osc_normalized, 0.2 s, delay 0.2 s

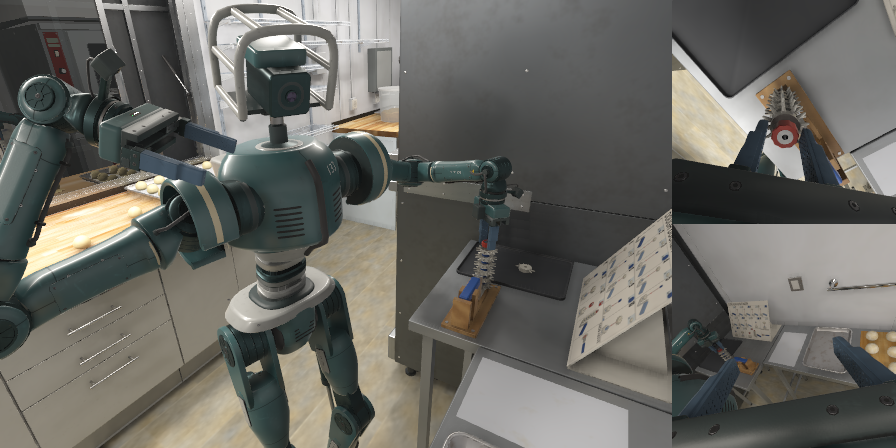R 230 -243 553, 67 64 -37, 67 -74 -8, 110. L 279 486 167, 1 -1 -100, 82 -58 2, 37. Base. Camera 721 -463 677, -68 60 -41, 68 73 -5

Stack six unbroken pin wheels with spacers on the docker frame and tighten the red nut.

[0.000, 0.000, 0.000, 0.000, 0.000, 0.000, -1.00, 0.000, 0.000, 0.000, -0.012, 0.006, 0.620, 0.32, 0.000, 0.000, 0.000]
